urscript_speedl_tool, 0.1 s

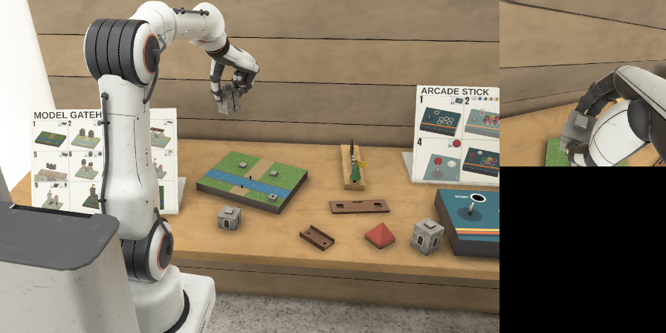R -72 522 1265, -16 97 20, 75 -1 66, 45, tips 22 33 176, 33 99 178, 8 99 178, -14 61 80, -31 59 72. Base. Camera 794, -1 53 85, 100 1 0

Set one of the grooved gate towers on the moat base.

speedl(in_tool([-0.091, 0.011, -0.032, 0.10, 0.06, -0.27]), a=5)
rq_move(199)
set_thumb([0.000, 0.000, 0.000])
set_index([0.000, 0.000, 0.000])
set_middle([0.000, 0.000, 0.000])
set_ring([0.000, 0.000, 0.000])
set_little([0.000, 0.000, 0.000])
set_base([0.000, 0.000, 0.00])
